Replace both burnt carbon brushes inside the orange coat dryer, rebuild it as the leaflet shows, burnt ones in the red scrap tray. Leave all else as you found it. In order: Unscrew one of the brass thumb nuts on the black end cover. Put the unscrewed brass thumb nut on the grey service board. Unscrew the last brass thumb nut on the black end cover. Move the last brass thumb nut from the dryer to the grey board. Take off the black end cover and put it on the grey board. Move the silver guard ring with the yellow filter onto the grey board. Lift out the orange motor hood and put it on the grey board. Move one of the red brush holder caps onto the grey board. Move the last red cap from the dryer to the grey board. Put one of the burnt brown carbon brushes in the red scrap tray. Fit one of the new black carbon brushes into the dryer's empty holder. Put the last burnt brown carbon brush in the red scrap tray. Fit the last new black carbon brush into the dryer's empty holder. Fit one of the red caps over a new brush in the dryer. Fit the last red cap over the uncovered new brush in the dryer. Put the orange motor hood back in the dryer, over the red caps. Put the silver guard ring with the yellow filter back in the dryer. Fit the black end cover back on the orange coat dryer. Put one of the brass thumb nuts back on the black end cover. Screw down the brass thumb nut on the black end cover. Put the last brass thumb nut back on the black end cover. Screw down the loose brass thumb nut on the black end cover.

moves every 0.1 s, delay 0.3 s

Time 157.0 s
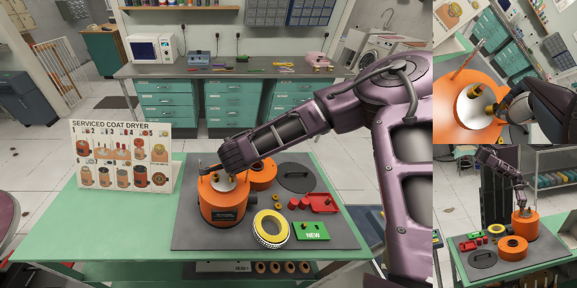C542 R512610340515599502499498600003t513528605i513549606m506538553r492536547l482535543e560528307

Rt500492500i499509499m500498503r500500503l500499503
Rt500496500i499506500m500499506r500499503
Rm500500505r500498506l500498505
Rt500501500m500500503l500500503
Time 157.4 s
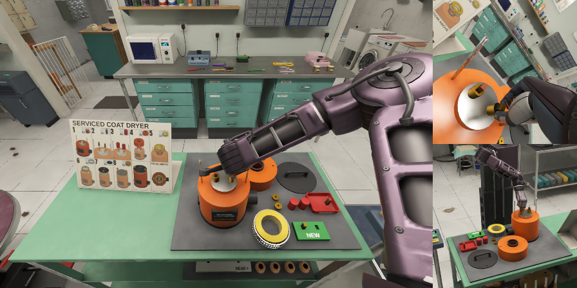C542 R513611340515599502499498600011t513522605i513554606m506537553r492536548l482535543e561528307

R499497499m500500502r500500503
R499485499r500500502l501500501
R496472499500500501500m500500502r500500502l501499502
R484470498500500505500e499482492
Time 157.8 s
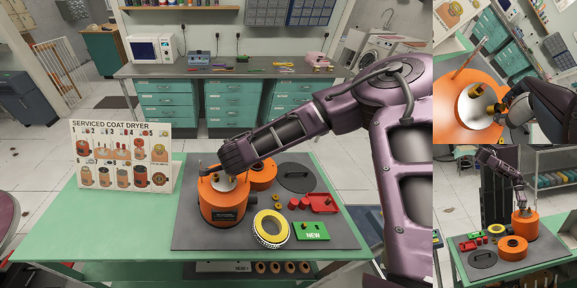C542 R513610340515599502499498600013t513521605i512558606m506536559r492534553l481534548e561528307

R472477497499500509500m499500502e493488496
R465487498498500511500
R469494499498500510500m500500502
R481499499
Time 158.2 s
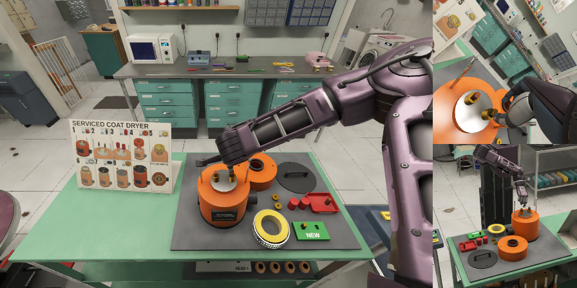C541 R507601340509600502499498600013t513521605i512558606m506536561r492534555l482533550e560522304

R492500499500500503500m500501501
hold
R499499499
hold
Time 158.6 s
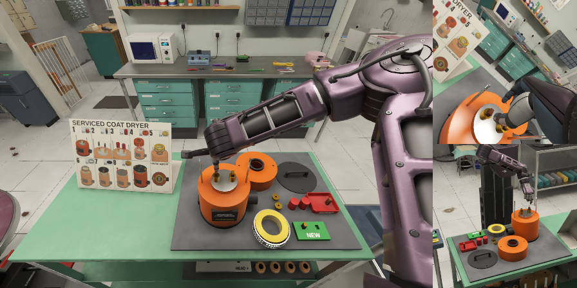C542 R499599340500600500499500600013t513521605i512558606m505536562r492534555l482533550e558523305

hold
R499512499500500499500
R500524499
R500528499
R500523500t500506500i501492500e495514507
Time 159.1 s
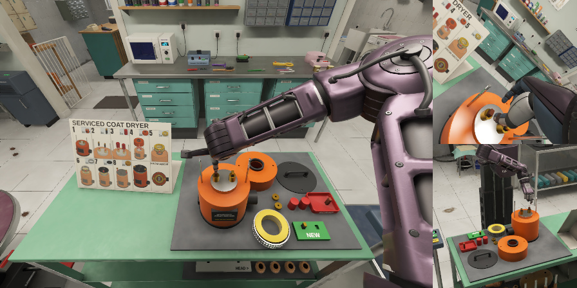C542 R499599340500600500499500600013t513521605i512558606m505537562r492534555l482533550e558524306

R499515499e495507504
R498507498i501492500
R498503498t500505500i501492500
Rt500505500i500495500
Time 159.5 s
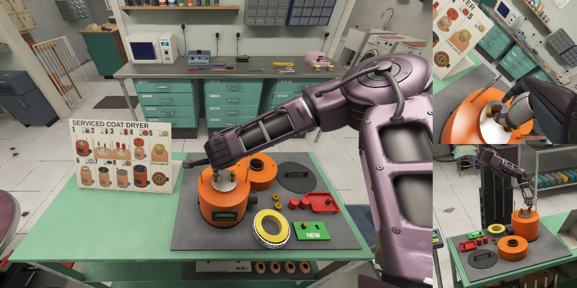C542 R499610340500600500499500600007t513525605i513552606m505537563r492534555l482533550e556529308

Rt500502499i501494498
Rt501507497i502489496m500500499r500500499
Rt502513495i503484494m500500497r500500497l500500498
Rt502517494i503483493
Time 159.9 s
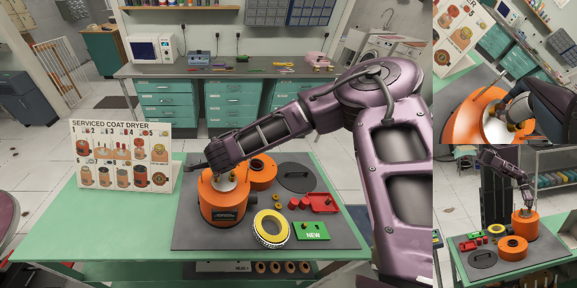C542 R499610340500600500499500600003t512527605i513549607m505537563r492534555l482533550e556530309

Ri502485493m500500497l501500498
R499495497m500500497r500500498l501500498
R499487497499500500500r500500498
R499477498
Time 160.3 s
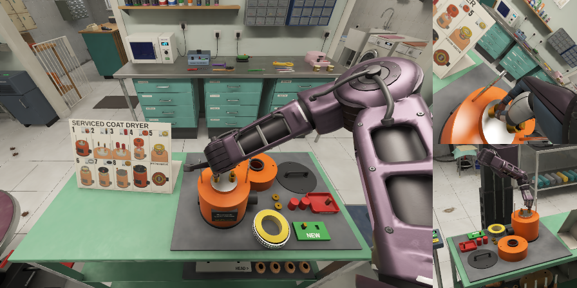C542 R499610340500600500500500600002t513527605i515547606m505537560r492534553l482533548e556530308

R499472498t502515495i503483493m500500497r500500498l500500498
R499463499
R499453500e506471484
R508450500m500500498r499501498l500501498
